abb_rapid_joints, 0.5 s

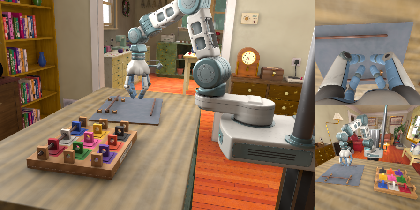R joints 6 17 14 112 0 55 -74, 550 -153 87, 0 0 -100, 63 78 0, 27, tips 0 -23 157, 23 0 157, 0 23 157, -23 0 157. Torso joints 586. Base. Camera 230 978 396, 19 -94 -29, -98 -21 4
MoveAbsJ [6.0,16.9,13.7,111.5,-0.1,54.8,-73.9], vmax, fine, tool0;
g_MoveTo 27.3;
Set_thumb [0.0,-23.4,157.2];
Set_index [22.9,0.0,157.5];
Set_middle [0.0,22.9,157.5];
Set_ring [-22.6,0.0,157.2];
Set_torso [585.6];
Set_base [0.0,0.0,0.0];

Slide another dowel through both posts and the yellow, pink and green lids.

MoveAbsJ [17.5,18.6,15.5,110.6,0.2,54.0,-89.3], vmax, fine, tool0;
g_MoveTo 27.4;
Set_index [23.0,0.0,157.5];
Set_middle [0.0,23.3,157.5];
Set_ring [-22.9,0.0,156.9];
